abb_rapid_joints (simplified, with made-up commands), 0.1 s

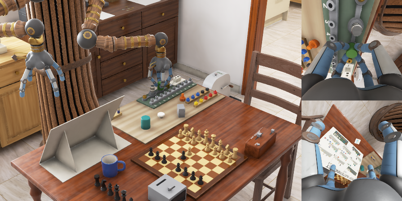R joints 96 78 -90 129 81 -98 -58, 450 -498 1089, 0 0 -100, 0 100 0, 195, tips 0 -110 179, 109 0 179, 0 109 179, -109 0 179. L joints -67 54 115 119 -47 -89 -4, 487 268 824, 0 0 -100, -56 -83 0, 31, tips 0 25 178, 24 1 178, -1 -25 178, -25 0 178. Torso joints 442. Base. Camera 2087 -1455 2042, -61 62 -49, 72 70 -1
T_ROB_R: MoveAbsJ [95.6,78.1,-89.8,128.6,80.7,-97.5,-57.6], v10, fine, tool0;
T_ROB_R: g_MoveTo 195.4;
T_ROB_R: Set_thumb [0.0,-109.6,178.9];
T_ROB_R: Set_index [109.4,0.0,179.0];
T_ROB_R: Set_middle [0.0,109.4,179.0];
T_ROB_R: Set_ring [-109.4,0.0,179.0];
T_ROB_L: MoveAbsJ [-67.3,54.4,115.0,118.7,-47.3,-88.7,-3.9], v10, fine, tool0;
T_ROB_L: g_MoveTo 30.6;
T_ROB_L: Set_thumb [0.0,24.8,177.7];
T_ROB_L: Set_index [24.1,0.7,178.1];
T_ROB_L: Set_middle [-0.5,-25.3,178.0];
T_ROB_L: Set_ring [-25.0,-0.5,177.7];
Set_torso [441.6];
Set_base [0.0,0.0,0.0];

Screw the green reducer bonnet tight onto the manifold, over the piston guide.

T_ROB_R: MoveAbsJ [95.6,78.1,-89.9,128.6,80.6,-97.5,-57.6], v10, fine, tool0;
T_ROB_L: MoveAbsJ [-70.2,49.3,113.1,118.8,-44.1,-92.9,-23.4], v300, fine, tool0;
T_ROB_L: g_MoveTo 15.9;
T_ROB_L: Set_thumb [0.0,2.9,164.7];
T_ROB_L: Set_index [-8.9,-0.2,157.0];
T_ROB_L: Set_middle [0.4,7.6,157.1];
T_ROB_L: Set_ring [7.0,0.4,156.8];
Set_base [-0.1,0.2,0.0];
